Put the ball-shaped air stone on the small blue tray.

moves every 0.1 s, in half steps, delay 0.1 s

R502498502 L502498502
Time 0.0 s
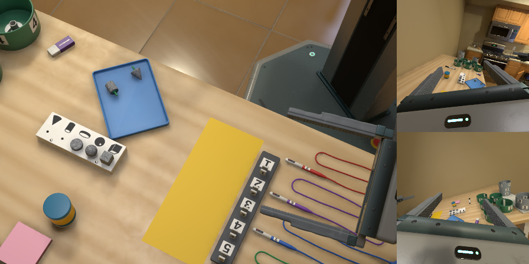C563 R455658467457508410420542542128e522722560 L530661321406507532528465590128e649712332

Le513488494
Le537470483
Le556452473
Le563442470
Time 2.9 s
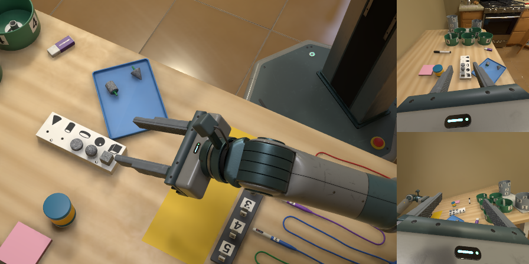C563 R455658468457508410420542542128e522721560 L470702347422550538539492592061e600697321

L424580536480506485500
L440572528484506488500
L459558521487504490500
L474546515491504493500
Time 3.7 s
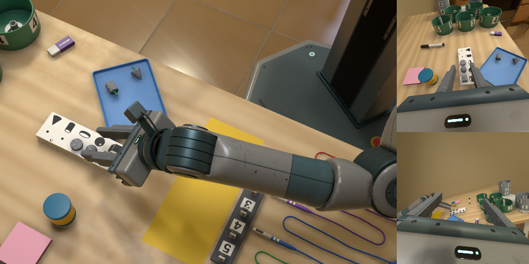C563 R455658468457508410420542542128e523721560 L454720355431563534544500590044e584697328

hold
hold
hold
L504496501
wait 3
L495512503
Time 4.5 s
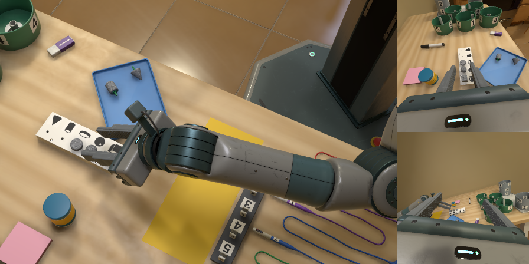C563 R455658468457508410420542542128e522721560 L455720355430563534544500590044e584697328

L489524507498500500497
L485536508
L485536508
L487534506
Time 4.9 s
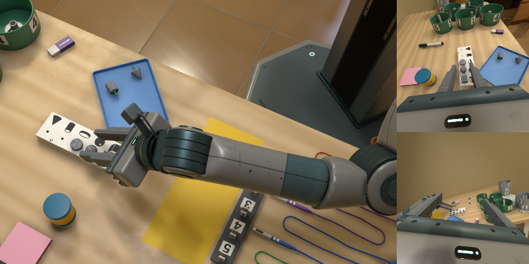C563 R455658468457508410420542542128e522721560 L452725356431564534544500590041e582699330

L489528507
L491520505
L493514505
hold
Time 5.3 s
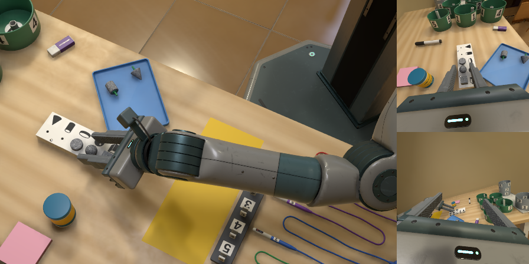C563 R455658468457508410420542542128e522721560 L450730357431563534544500590041e581700332

hold
hold
L502498500500500500460
hold
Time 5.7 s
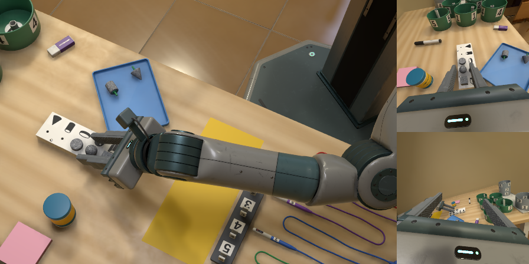C563 R455658468457508410420542542128e523721560 L450730357431564534544500590039e581701332

hold
hold
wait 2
L502488498
L502478498
